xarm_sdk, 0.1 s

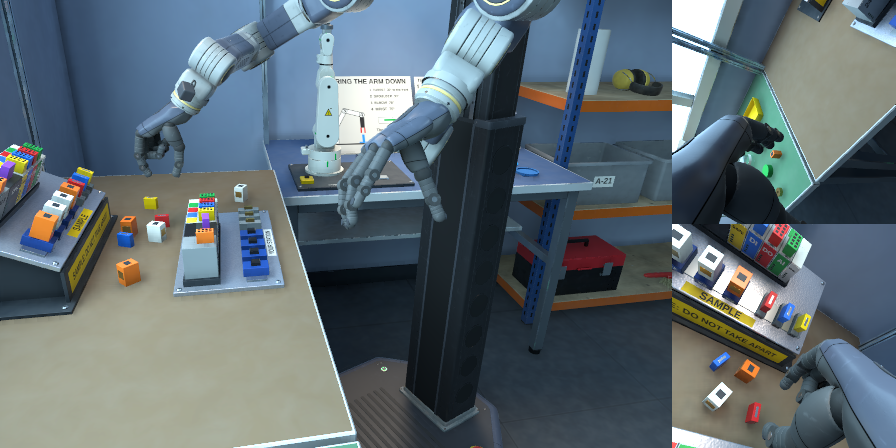R 477 -267 929, 0 1 -100, 84 -54 0, 24, tips 14 19 124, 15 74 126, 7 43 74, -10 40 66, -21 39 60. L 341 279 1004, 15 36 -92, -92 38 0, 96, tips 15 12 123, 21 -106 124, 4 -106 125, -13 -107 122, -28 -104 102. Base. Camera 727 716 1244, -52 -75 -40, -83 56 3
right.set_servo_cartesian([477.4, -266.8, 929.2, -179.8, -0.3, 57.6])
right.set_gripper_position(215)
right.move_thumb(14.4, 19.2, 124.5)
right.move_index(14.7, 73.7, 125.7)
right.move_middle(6.6, 43.4, 74.1)
right.move_ring(-9.8, 40.2, 65.9)
right.move_little(-21.5, 38.7, 59.9)
left.set_servo_cartesian([340.9, 279.2, 1003.7, -180.0, 23.0, -112.5])
left.set_gripper_position(850)
left.move_thumb(15.0, 12.0, 123.1)
left.move_index(21.1, -105.7, 124.2)
left.move_middle(4.0, -106.2, 125.3)
left.move_ring(-12.5, -106.9, 121.5)
left.move_little(-28.1, -104.4, 102.2)
base.move(0.0, 0.0, 0.0)

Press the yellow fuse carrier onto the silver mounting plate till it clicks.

right.set_servo_cartesian([476.1, -318.9, 922.4, -179.8, 0.0, 55.7])
right.set_gripper_position(216)
right.move_thumb(14.5, 18.7, 124.0)
right.move_index(14.6, 73.3, 125.7)
right.move_middle(6.5, 43.5, 74.3)
right.move_ring(-9.8, 40.1, 65.8)
right.move_little(-21.4, 38.7, 59.8)
left.set_servo_cartesian([341.1, 279.2, 1003.6, -179.9, 23.0, -112.6])
